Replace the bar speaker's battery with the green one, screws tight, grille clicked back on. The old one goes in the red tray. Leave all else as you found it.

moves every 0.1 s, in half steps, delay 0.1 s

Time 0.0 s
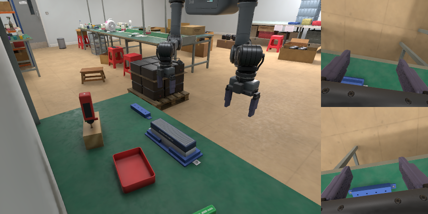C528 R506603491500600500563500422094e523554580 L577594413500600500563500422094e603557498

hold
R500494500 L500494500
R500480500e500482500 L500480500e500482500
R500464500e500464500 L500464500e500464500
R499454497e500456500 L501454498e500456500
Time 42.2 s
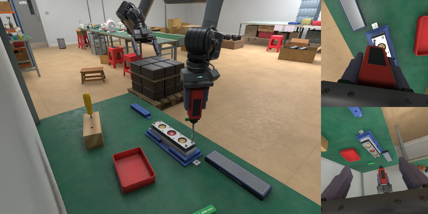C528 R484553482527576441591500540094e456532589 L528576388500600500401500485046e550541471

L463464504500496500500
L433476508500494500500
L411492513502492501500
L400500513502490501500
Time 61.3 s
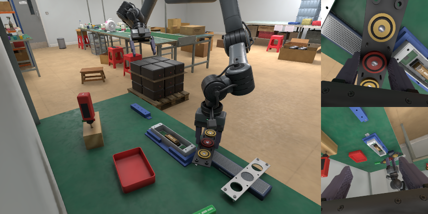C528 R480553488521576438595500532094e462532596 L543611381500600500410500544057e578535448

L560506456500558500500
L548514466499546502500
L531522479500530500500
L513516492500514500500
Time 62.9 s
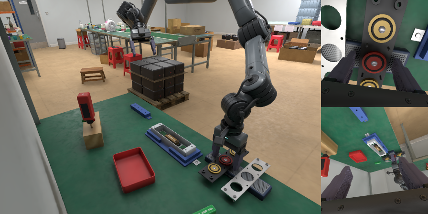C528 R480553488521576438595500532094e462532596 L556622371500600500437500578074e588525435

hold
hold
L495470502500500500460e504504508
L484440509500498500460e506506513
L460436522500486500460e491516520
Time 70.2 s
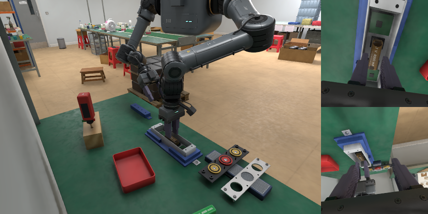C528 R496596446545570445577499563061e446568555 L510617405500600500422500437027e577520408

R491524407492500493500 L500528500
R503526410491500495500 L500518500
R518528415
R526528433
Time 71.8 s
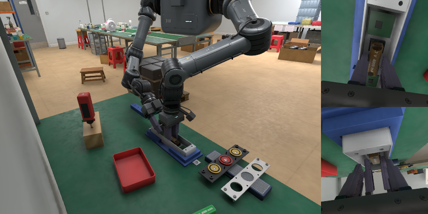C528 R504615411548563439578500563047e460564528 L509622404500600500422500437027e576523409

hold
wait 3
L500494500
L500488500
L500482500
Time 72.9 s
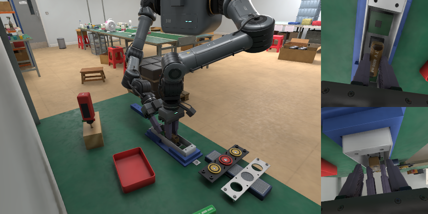C528 R504615411548563439578501563047e460564528 L509616404499600500422499437021e577520408

R482478527503500499540 L527460459501474498500e520456490
R480464531501500498540 L537480437501462498500e527470495
R479462535502500501533 L543496422500454500500
R487464553504498501500 L549504418500450500500
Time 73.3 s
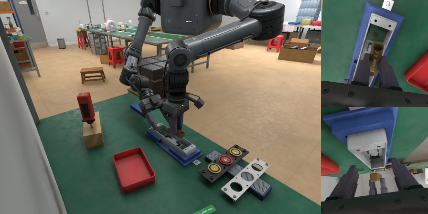C528 R502612415548564440578500563068e457566533 L513607398500600500432500427021e582511406

R493466572505498504500 L551504416500450500500
R497468590507500505500 L548504419500450500500
R501468598507500505500 L548504419498450499500
R503468603509500505500 L547504417498450499500
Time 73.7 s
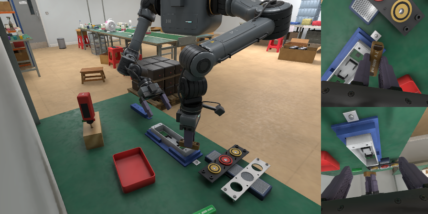C528 R499604429547567442578500563094e452569544 L524607379500600500464500407021e586511406

R503468603509500505500 L546504419500452500500
R503468603509498505500 L540502429500458500500
R502468601507498505500 L533502444498466499500
R502472590507500505500e455478541 L518502468498482499500
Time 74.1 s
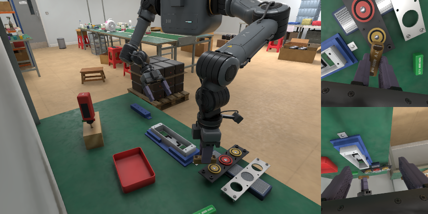C528 R500595454543573447578500563094e447570558 L535608359500600501505501400021e584512406

R504478572507500505500e443464524 L505500491
R500488540e460474511
R502496513 L500500500500500500500
hold
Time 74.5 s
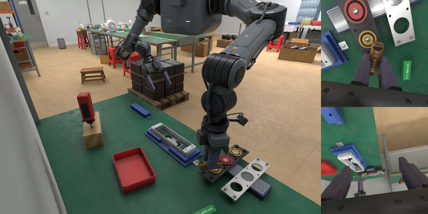C528 R500591469541576449578500562094e438565565 L537608355500600500513500401021e583513406

hold
hold
hold
R501500498
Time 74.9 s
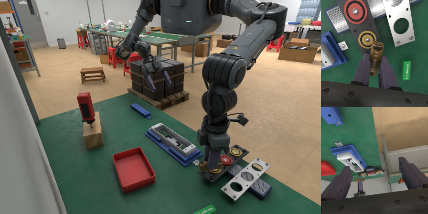C528 R501590470541576449578500563094e437565565 L538609355500600500513500401021e583513406

R499500496
hold
hold
hold
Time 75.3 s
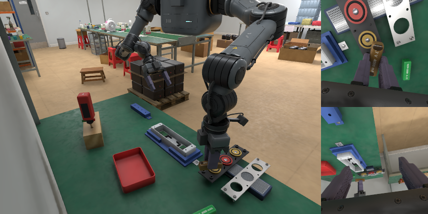C528 R500590470541576450578499563094e437565564 L537609355500600500513500401021e583513406

B500500496
B500500484
B500500467
B500500452
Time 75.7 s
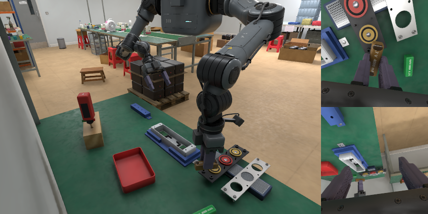C528 R499590471539576448580499560094e438565566 L532609355500600500510500400021e580513405

B500500442
B500500436
B500500436
B500500440
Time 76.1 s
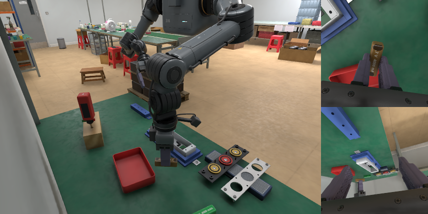C528 R487590479529576442590499544094e444565583 L498609360500600500491500400021e557513400

B500500450
B500499464
B500499481
hold
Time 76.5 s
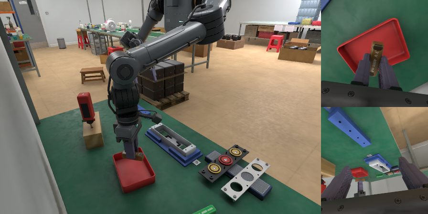C528 R479590488521576438595499532094e453565597 L474609368500600500478500403021e535513399

hold
hold
hold
hold
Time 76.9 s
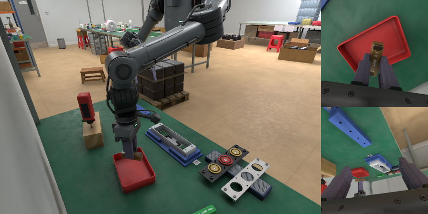C528 R479590487521576438595499532094e453565598 L474609368500600500478500403021e534513399

L500526500
L501550498
L499560502
L499556502
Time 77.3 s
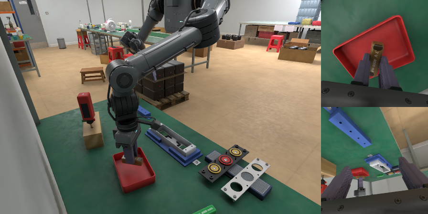C528 R479590487521576438595499531094e453565598 L474616368500600500477500403021e532516401

L500542500
L501526498500500500521
L501512498
hold
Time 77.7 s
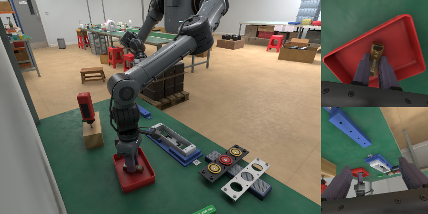C528 R479590487521576438595500531094e453565598 L474624368500600500478500403021e528521404

hold
hold
hold
hold
hold
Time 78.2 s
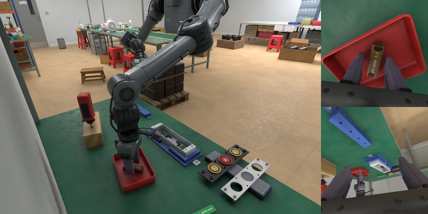C528 R479590487521576438595499531094e453565598 L474624368500600500478500403042e528521404

L503468499
L509436493500498500508
L537436469500488500500
L565456449500476500500
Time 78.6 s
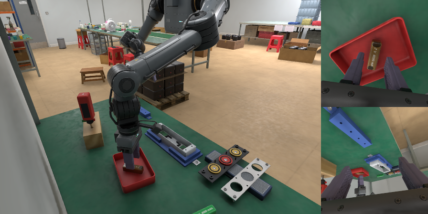C528 R479590488521576438595500532094e453565598 L476615366500600500479500402042e532517401

L581478440500470500500
L586490439500470500500
L587494436500470500500
L586496433500470500500
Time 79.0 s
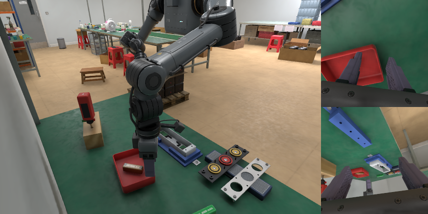C528 R479590488521576438595499532094e453565598 L493611353500600500501500400050e544514397

L585496435500470500500
L584496437500470500500
L584496437500470500500
L583500440501470498500e454506511
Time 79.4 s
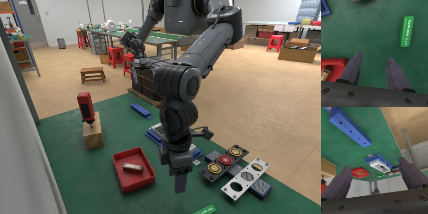C528 R479590487521576438595499531094e453565598 L513610338500600500525500403050e547514397

L567498450500476500500
L552490451497480501500
L539492463498486499500
L525498483
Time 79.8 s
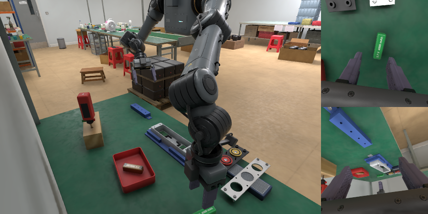C528 R479590488521576438595500531094e453565598 L526609327499600500541500409050e538517399

hold
hold
hold
L499526502500500500490
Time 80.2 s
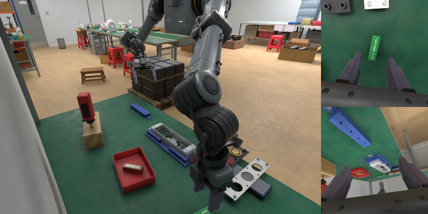C528 R479590488521576438595500531094e453565598 L528609326500600500542500409050e539517399

L499548504
L498556506500502500500
L500550500
L501544498
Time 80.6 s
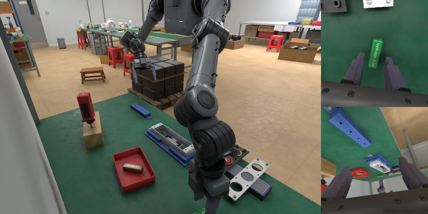C528 R479591488521576438595499531094e453565598 L528619327500600501542500409040e539523401

L499538497
L498524499
hold
hold
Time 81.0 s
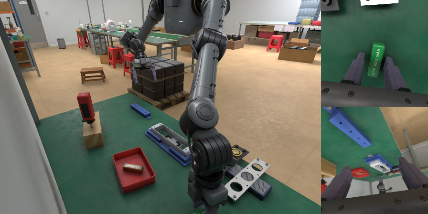C528 R479590488521576438595499531094e453565598 L528625327500600500541500409040e539529403

L501498498498500499460
hold
L500500500
hold
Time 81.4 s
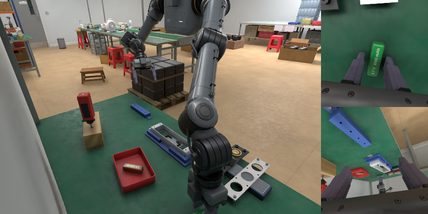C528 R479590487521576438595499531094e453565598 L528625326500600500541500409040e539529403

hold
hold
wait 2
R500496500 L500498500
R500488500e500488500 L500488500e500490500
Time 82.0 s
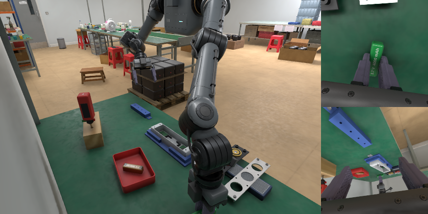C528 R479590487521576438595499531094e453565598 L528625326500600500541499409021e539529403

R500476500e502474501 L500474500e502474501
R500464500e502462501 L500462500e500462500
R500454500e497458497 L500452500e501454498
R500448500e494456494 L500446500e499450496
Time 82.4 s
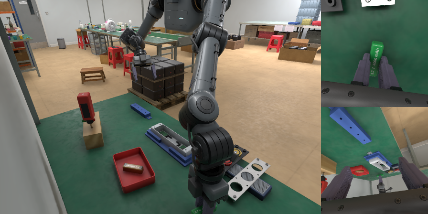C528 R479585488521576438595499531094e453560598 L528620326500600500541500409021e539524403

R499452497e495458496 L498452499e499454497
R499460497e498460499 L500460500e500460500
R502462501e500460500 L499462502e500462500
R501460503e500460500 L500460500e500460500
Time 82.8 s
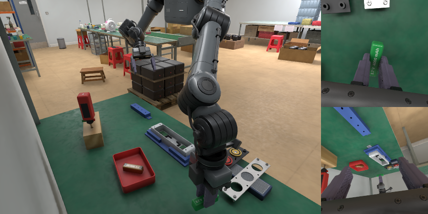C528 R479575487521576438595500531094e452550597 L528609326500600500541500409021e539513403

R500460500e500460500 L500458500e500460500
R498462499e502460501 L500460500e502460501
R500462500e504460501 L500462500e502462501
R500458500e500460500 L500460500e502460501
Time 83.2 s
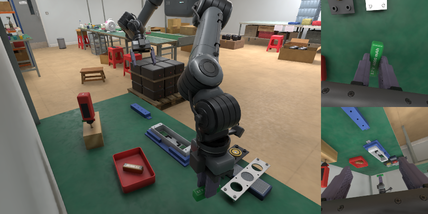C528 R479566487521576438595500532094e452541597 L528600326500600500542500409021e539504403

R500460500e500460500 L500460500e502460501
R501460498e500460500 L501458498e502460501
R500464500e503460503 L500462500e502462501
R500474500e508464507 L500474500e503470503
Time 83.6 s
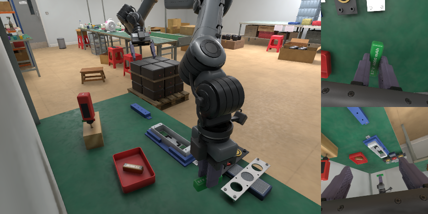C528 R479557487521576438595499532094e452532597 L528591326500600500541500409021e539495403

R500488500e506480506 L500488500e503486503
hold
hold
hold
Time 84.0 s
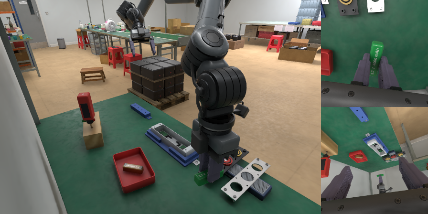C528 R479553488521576438595499531094e453527598 L528588326500600500541500409021e539491403

hold
R500498500 L501500504500502500500
L496514530500514500500e518458479
L487526561502530501500
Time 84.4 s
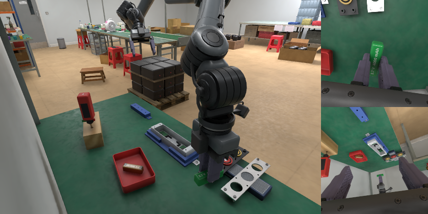C528 R479553487521576438595499531094e453527598 L528588327500600500541500409021e539491403

L477526581503540499500
L476528591501546498500
L474532595500548500500
L476534596501546503500
